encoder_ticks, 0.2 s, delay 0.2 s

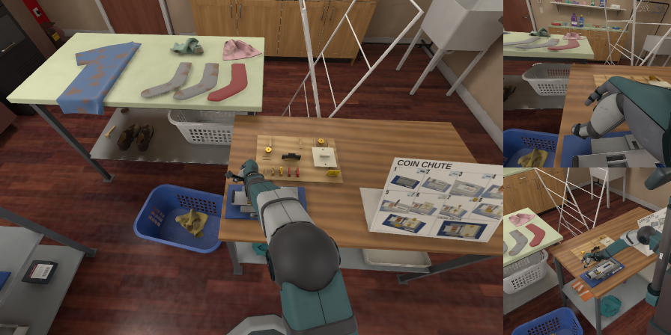R joints -97 62 79 -11 51, -62 736 90, -51 31 -80, 52 85 0, 30, tips 15 16 125, 15 78 125, 7 43 74. Torso joints 684. Base. Head 85 55. Camera -54 245 826, 5 57 -82, 100 -9 0
948,2748,2944,1928,2626,30,15,16,125,15,78,125,7,43,74,684,0,0,2048,3014,2673

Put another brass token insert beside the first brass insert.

948,2749,2943,1929,2626,30,15,15,125,15,78,125,7,43,73,684,121,6,2119,3013,2673
